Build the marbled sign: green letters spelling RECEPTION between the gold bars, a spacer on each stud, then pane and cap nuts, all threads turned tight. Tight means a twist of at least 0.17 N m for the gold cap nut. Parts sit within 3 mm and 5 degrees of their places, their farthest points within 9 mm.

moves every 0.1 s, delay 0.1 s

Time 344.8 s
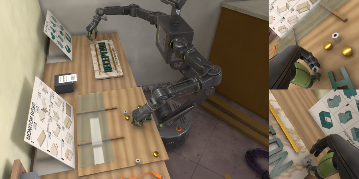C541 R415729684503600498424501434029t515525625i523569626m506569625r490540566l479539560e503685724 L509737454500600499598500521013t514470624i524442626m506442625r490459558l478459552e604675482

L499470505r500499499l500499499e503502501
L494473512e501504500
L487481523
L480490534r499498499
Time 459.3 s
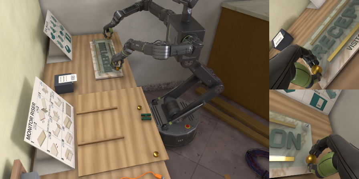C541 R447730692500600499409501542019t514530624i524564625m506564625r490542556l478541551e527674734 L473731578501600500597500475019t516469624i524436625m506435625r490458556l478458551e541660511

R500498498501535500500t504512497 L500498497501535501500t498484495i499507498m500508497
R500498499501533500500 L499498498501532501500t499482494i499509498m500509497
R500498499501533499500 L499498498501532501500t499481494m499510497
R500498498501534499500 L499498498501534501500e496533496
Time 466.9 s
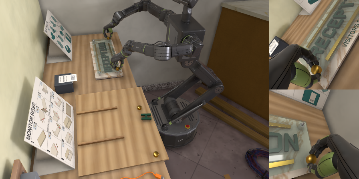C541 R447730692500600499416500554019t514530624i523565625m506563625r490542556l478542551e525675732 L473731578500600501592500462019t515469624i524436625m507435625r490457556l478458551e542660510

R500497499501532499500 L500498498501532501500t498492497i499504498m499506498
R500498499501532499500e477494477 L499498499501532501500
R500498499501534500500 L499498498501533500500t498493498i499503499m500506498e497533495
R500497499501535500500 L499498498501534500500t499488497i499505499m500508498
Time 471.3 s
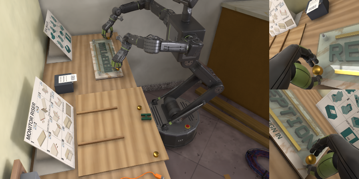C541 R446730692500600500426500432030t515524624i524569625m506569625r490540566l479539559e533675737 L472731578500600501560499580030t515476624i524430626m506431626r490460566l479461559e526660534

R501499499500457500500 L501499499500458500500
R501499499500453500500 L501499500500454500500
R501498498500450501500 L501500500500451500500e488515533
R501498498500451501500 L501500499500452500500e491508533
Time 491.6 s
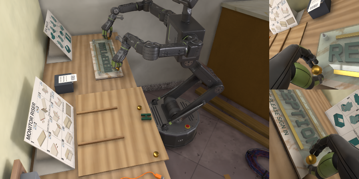C541 R447730692500600500432500427028t512525624i524567625m506569625r490543557l478542551e532678737 L473731578499600501568500573028t520476624i523431626m505434625r490457556l478458551e526669529

Rt503503500i500499500m500498500r500498510l501497507 L501499499t495498500i501503500m501501501r500502505l501502504
Rt502505500i500497501m500495500l501498507 Lt495495500i501505500m501503501r500503511l501503509
Rm500495500 Lt496495500i501505500m501504501
Rt501504500i500496500m500495500 Lt499495500i500506500m500502500r500501505l500500504
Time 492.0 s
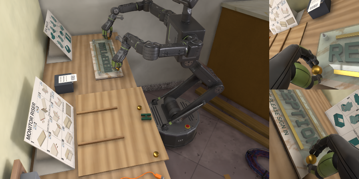C541 R447730692500600500431500427022t514528624i524565626m506565625r490540566l479539559e532678737 L472731578499600501568500573022t515472625i524435626m506435626r490460565l479461559e526669529

Rt501502500i500498500m500499500 L501499499500501500500t500493498i499503499m500504498
Rt502512497i499493498m500495498r500500498l500501499 Lt501483495i498508497m500509496r500500497l500499498
R501499499500501500500t503523492i498488496m500490495r500500497l501500497 Lt502473490i498512495m499513494l501500497
R501499499500502500500t503528489i498486495m499487494r500500497l501500497 L501499499500501500500t503473489i498513495m499513494r500500497l501500497
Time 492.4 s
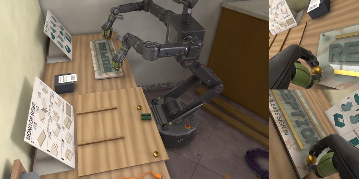C541 R447731692500600500431500428019t515530624i524564625m506563625r490541565l479539558e532678737 L472732578500600501569499573018t516470624i523438625m506437625r490460564l479461558e527669529

R501498499500503500500r500500497l501500497 L501498499500503500500t503472489i498513496m499514494r500500497l501499498
R501497499500506501500i498485495m499488495r500500497l501500497 L501498499500506500500r500500497l501500498
R501497499500509501500t504527490r500500497 L501498499500508500500t502473490r500500497l500500498e503494496
R501498499500510500500r500500497l500500498 L501498499500510500500r500500497l500500498
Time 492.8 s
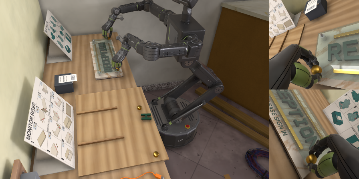C541 R447731692500600499425500434017t513531624i525563625m505563625r490540561l479539555e534678738 L472732578500600501575500567017t517470624i523438625m505438625r490460560l479460555e527668527

R501498499501511500500 L501498499500511500500t500478492i499510497m500510496l500500498
R501498499501512500500t506527489i497487495r500501497l500501498 L501498499501512501500t499479493r500499497l500499498
R501498500500512500500 L501499499501512501500t498476491i499511496m500510496l500499498
R501498500500511500500t509527490i497488496r500501498 L501499500500512500500t497473489i498513495m500511495
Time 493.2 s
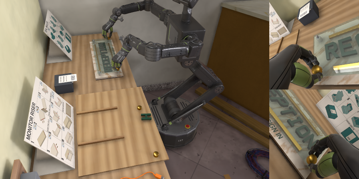C541 R447731692500600500415500448017t510531624i524562625m506563625r490541558l479540552e535677739 L472731578499600501585500553017t520470624i524437625m505439625r490459557l478459552e530668523

R500498500500511500500m500487495r500501498l500501499 L501499500500512500500r500499499l500499499
R500498500500512500500e501496500 L501499500500511500500t494473489
R500499500501512500500t512527490r499501499l500501499 L501499500500511500500i498514495r499498499
R500499500501509500500t513525490r499501499l500501499 L500499500500509500500t492474489
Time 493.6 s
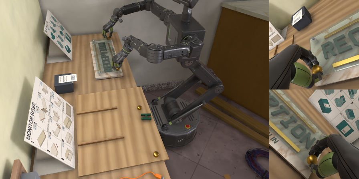C541 R447731692500600500407500462017t508531623i524561625m507564625r490542556l478541551e535676739 L473731578500600501592500539017t522469624i523436625m505439625r490458556l478458551e532668519

R500499501500506500500t514525491i498490496 L500499500500507500500
R500499501500504500500t515524492m499487495 Lt490474490
Rt516524492i497491497
Ri497491497
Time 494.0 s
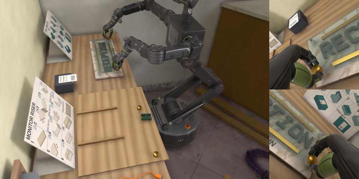C541 R447731692500600500406500467017t509530624i524561625m507564625r490543556l478542551e535676739 L473731577500600501594500533017t521470624i523436625m505440624r490457556l478458551e533668518

Lt490473489i499515495m501509496
Rt514522492i498492497m498489495 Lt495476491i499514496m500508497
Rt506510498i499496499m499495498 Lt495489497i500506499m500504499
Rt499500500i500501500m501500500 Lt500501500i500499500m500499500
Rt499498500i500503500m501502500 Lt500503500i500498500m500497500
Rt500496500i500505500m500504500 Lt499504500i499496500m500495500
Rt503489500i500512500m499511500r500498502l500499501 Lt497510500i500489500m500487500r500502502l500501501
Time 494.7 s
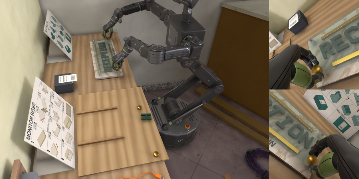C541 R447731692500600500405500468022t509527624i524563625m507566625r490543556l478542551e535676739 L472731578500600501594500533022t521473624i523434626m505438625r490457556l478458551e533668518

Rt504490500i500513500m499508500r500498506l501498505 Lt495509500i500492500m501486500r500502506l500500503
Rt504495500i499508500r500499505l500499504 Lt496505500i501496500m501492500r500500505l500501503
Rt503500500i499502500r500500503l500500504 Lt497501500r500500503l501502506
Ri500499500r500501504l501499504 Lm501501500r500500502
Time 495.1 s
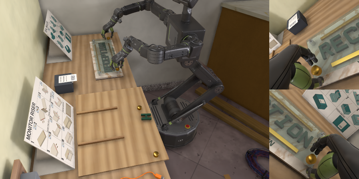C541 R447731692500600500405500468042t513518624i524576625m506575625r490541561l478540555e535676739 L472731578500600501594500533041t517481624i523426626m505425625r490459561l478459554e533668518

Rl501499504 Lr500500502
Rr500500502 Lt499500500r500500502l500500502
Rr500500502 Lr500500502
R501498499l500500501 L501498499r500500502
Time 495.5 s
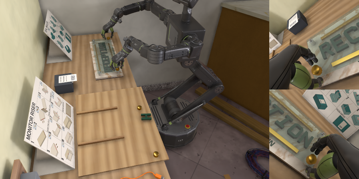C541 R447731692500600500405500468040t514519624i524575625m506575625r490541565l479539559e535676739 L472731578500600501594500533040t515481624i523426626m506426625r490459564l478461559e533668518

R501496499r500499501 L501497499
R501492499r500499501 L501493499r500501501l501500500
R502487499 L502488499r500501501
R502482499 L502482500
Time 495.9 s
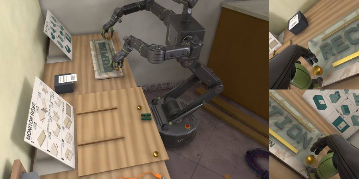C541 R447728692500600500405500468040t514519624i524575625m506575625r490540566l478539560e535676739 L472729578500600501594500533040t515481624i523426626m506426625r490460566l479461559e533667518

R501478500 L501478500
R501479500 L501480499e503488500
R501484499 L501485499e502490501
R501491499 L501491499
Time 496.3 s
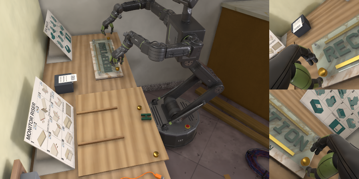C541 R447720692500600500405500468040t514519624i524575625m506575625r490540566l478539560e536675739 L472721578500600501594500533040t515481624i523426626m506426625r490460566l479461559e534662518

hold
hold
R501496499 L501495499t500499500m500501500
R501492499 L501491499
